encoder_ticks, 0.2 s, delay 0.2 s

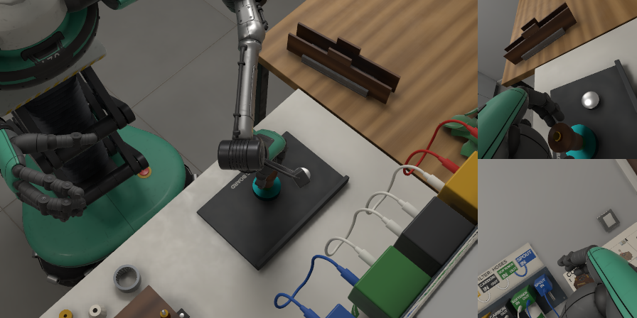R joints 49 27 -13 141 17 -71 97, 512 -100 413, 63 77 -12, 76 -57 33, 96, tips 15 -12 123, 21 106 124, 4 106 125, -13 107 122, -28 104 102. L joints 119 26 -116 75 97 -107 158, 563 214 93, 3 -6 -100, 42 -90 7, 46, tips 15 -16 124, 24 -77 125, 6 -77 125, -10 -40 66, -21 -39 60. Torso joints 182. Base. Camera 946 -171 1128, -37 30 -88, 63 78 0
2608,2355,1902,3655,2240,1236,3157,96,15,-12,123,21,106,124,4,106,125,-13,107,122,-28,104,102,3398,2345,727,2907,3156,825,3849,46,15,-16,124,24,-77,125,6,-77,125,-10,-40,66,-21,-39,60,182,0,0,2048

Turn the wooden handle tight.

2607,2355,1902,3655,2241,1237,3157,96,15,-12,123,21,106,124,4,106,125,-13,107,122,-28,104,102,3394,2344,729,2900,3159,822,3854,38,15,-22,124,24,-71,125,6,-72,125,-10,-40,65,-21,-39,60,182,0,0,2048
